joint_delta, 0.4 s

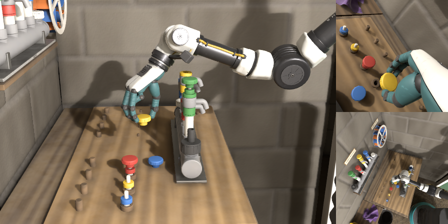R joints 34 18 76 31 -77 -24, 597 -322 161, 0 0 -100, 94 35 0, 35, tips 15 21 124, 24 71 125, 6 71 125, -10 43 56, -22 42 51. Torso joints 447. Base. Camera 686 764 552, -14 -93 -33, -99 14 0

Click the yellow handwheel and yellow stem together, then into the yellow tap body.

R498502504503499501485t502517496i499491498m500491497r500499500l501500501 B534560443
